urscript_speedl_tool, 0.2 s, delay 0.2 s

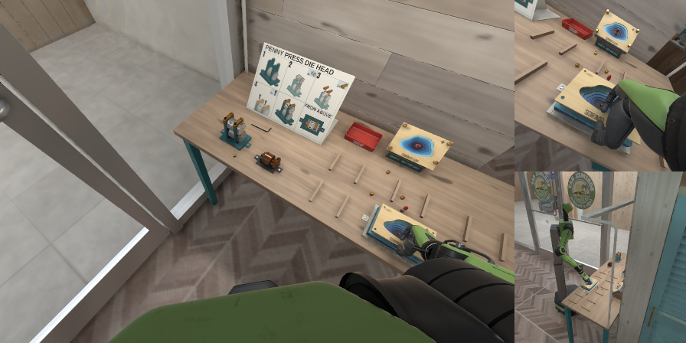R 463 735 181, -16 99 0, 58 9 81, 10, tips 17 29 106, 18 64 108, 6 45 63, -10 43 55. Base. Head -8 58. Camera 782, 0 85 53, 100 0 0

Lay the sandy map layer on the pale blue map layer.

speedl(in_tool([-0.003, 0.001, 0.014, 0.00, 0.00, 0.00]), a=5)
rq_move(255)
set_thumb([0.000, 0.000, 0.000])
set_index([0.000, 0.000, 0.000])
set_middle([0.000, 0.000, 0.000])
set_ring([0.000, 0.000, 0.000])
set_base([0.000, 0.000, 0.00])
set_head([0.00, 0.00])
